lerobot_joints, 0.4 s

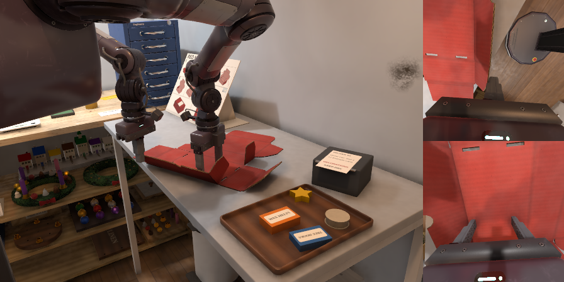R joints 83 6 -120 68 -59 4 65, 504 -33 15, 0 0 -100, 100 0 0, 80. L joints 90 34 -123 107 -58 -9 71, 394 145 47, 0 0 -100, -100 0 0, 0. Torso joints 872. Base. Camera -201 -569 441, 75 56 -36, 58 -81 -5
{"right_j1.pos": 82.6, "right_j2.pos": 5.9, "right_j3.pos": -119.9, "right_j4.pos": 67.5, "right_j5.pos": -58.7, "right_j6.pos": 4.3, "right_j7.pos": 64.7, "right_grip.pos": 72, "left_j1.pos": 90.3, "left_j2.pos": 33.5, "left_j3.pos": -123.4, "left_j4.pos": 107.1, "left_j5.pos": -58.1, "left_j6.pos": -9.2, "left_j7.pos": 70.8, "left_grip.pos": 0, "t1.pos": 872.2, "forward.pos": 0.0, "left.pos": 0.0, "turn_left.pos": 0.0}

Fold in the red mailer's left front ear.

{"right_j1.pos": 80.6, "right_j2.pos": 4.8, "right_j3.pos": -121.0, "right_j4.pos": 64.2, "right_j5.pos": -57.3, "right_j6.pos": 4.8, "right_j7.pos": 63.4, "right_grip.pos": 73, "left_j1.pos": 89.6, "left_j2.pos": 27.7, "left_j3.pos": -121.9, "left_j4.pos": 93.5, "left_j5.pos": -58.1, "left_j6.pos": -2.4, "left_j7.pos": 65.2, "left_grip.pos": 0, "t1.pos": 872.4, "forward.pos": 0.0, "left.pos": 0.0, "turn_left.pos": 0.0}
